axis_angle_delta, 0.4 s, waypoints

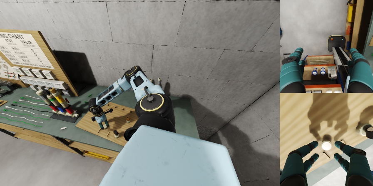R 430 -354 62, 0 0 -100, -75 66 0, 40, tips 19 -28 131, 19 28 131, -19 28 131, -19 -28 130. L 292 260 446, 0 0 -100, 0 -100 0, 112, tips 19 66 131, 19 -66 131, -19 -66 131, -19 66 131. Base. Head -74 43. Camera 75 -80 716, 20 -71 -68, -96 -27 0

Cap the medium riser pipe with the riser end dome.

right position: 0.1 0.1 -3.3; gripper: 2.8; thumb: 0.0 0.5 0.0; index: 0.0 -0.6 0.0; middle: 0.0 -0.6 0.0; ring: 0.0 0.6 0.0
base: 0.0 0.0 0.0
head: 0.2 0.0
